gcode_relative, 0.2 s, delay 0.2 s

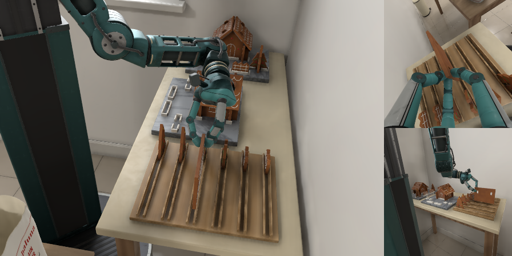R 334 278 129, 48 -52 -70, -80 7 -59, 4, tips 0 -9 150, 12 7 153, -7 4 150. Base. Camera 823 -107 658, -64 45 -62, 54 84 5

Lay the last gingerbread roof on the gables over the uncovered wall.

G91 G1 X-32.5 Y34.2 Z27.2 A7.7 B-0.3 C13.0 S0.0
